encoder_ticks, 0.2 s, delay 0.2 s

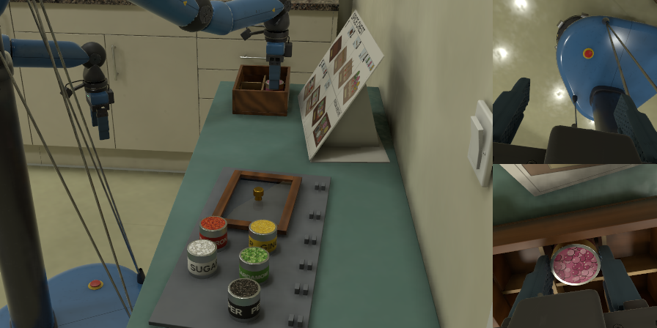R joints -24 51 39 0 -90 53, 646 40 912, -1 0 -100, -48 -88 0, 52. L joints 0 -44 124 0 -81 0, 165 216 773, 0 0 -100, 0 -100 0, 94. Torso joints 708. Base. Camera -123 -1515 1542, 36 81 -46, 92 -40 1
1772,2629,2491,2050,1020,2651,52,2052,1553,3464,2048,1127,2044,94,708,0,0,2048

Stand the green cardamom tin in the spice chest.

1772,2623,2519,2050,997,2651,66,2052,1552,3465,2048,1127,2043,94,708,0,0,2048
